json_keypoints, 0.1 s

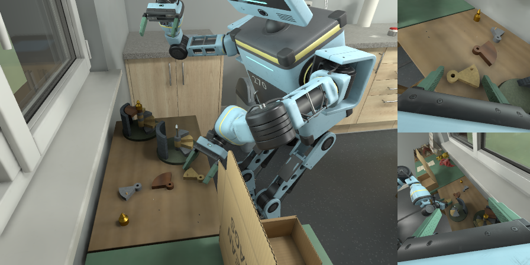R 488 -208 408, 46 67 -58, 82 -57 0, 110. L 492 155 16, 72 30 -63, 38 -93 0, 89. Base. Camera 752 765 639, -34 -76 -56, -91 41 0
{"right": {"points": [432.4, -288.7, 476.9, 434.5, -170.9, 408.0, 541.5, -244.8, 407.5]}, "left": {"points": [406.0, 119.9, 91.6, 512.8, 104.8, 15.9, 471.4, 205.7, 16.0]}, "base": [0.0, 0.0, 0.000]}

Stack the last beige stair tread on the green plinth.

{"right": {"points": [432.2, -288.5, 477.0, 434.3, -170.7, 408.1, 541.2, -244.6, 407.6]}, "left": {"points": [406.0, 119.9, 91.7, 505.2, 123.3, 15.9, 479.0, 187.2, 16.0]}}
